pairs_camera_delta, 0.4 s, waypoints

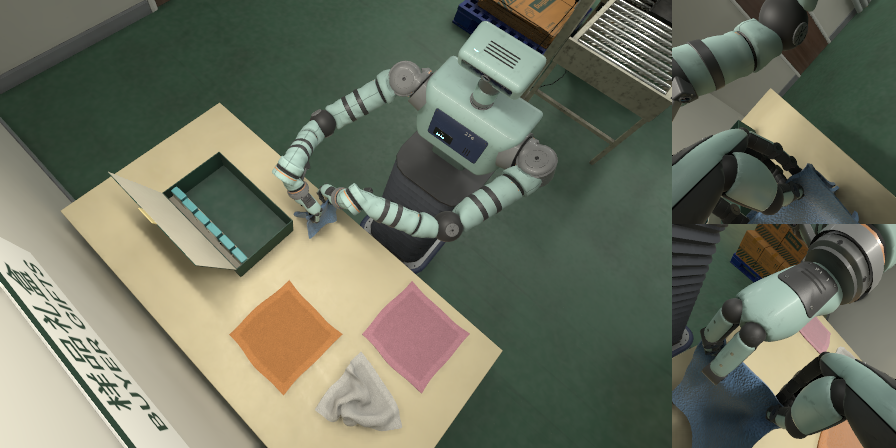R -79 -31 1250, -12 37 92, 72 67 -18, 3, tips 14 33 103, 14 49 105, 2 48 105. L -28 -77 1276, -11 38 92, 72 67 -19, 2, tips 14 -31 104, 24 -44 104, 4 -48 104. Base. Camera 1257, 7 -41 -91

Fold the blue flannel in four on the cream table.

R: position x=+14 y=+18 z=+6 rotation rx=+1.9 ry=-2.1 rz=+1.0 grip=-3 thumb thumb_x=+2 thumb_y=+24 thumb_z=-12 index index_x=+3 index_y=-17 index_z=-8 middle middle_x=+1 middle_y=-9 middle_z=-5 | L: position x=+14 y=+18 z=+6 rotation rx=+2.6 ry=-1.9 rz=+1.2 grip=-2 thumb thumb_x=+2 thumb_y=-27 thumb_z=-13 index index_x=-8 index_y=+14 index_z=-7 middle middle_x=+0 middle_y=+9 middle_z=-4
